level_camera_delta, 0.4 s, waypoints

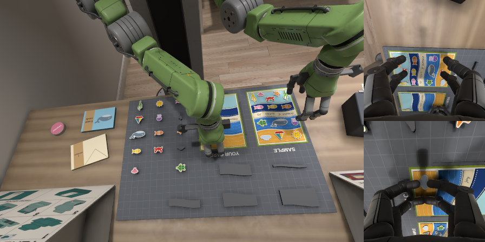R 17 603 236, 9 100 0, -3 0 100, 11, tips 18 -15 131, 18 13 131, -18 6 129, -18 -6 130. L 278 535 317, 0 100 0, 3 0 -100, 76, tips 18 46 147, 18 -46 147, -18 -46 147, -18 46 147. Base. Camera 1415, -13 88 47, 99 15 0

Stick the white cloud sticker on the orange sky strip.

R500505501500500500489t500501499i500499500m500500500r500500500 L500500500500500500501t500500500i500499500m500499500r500500500 B500500500
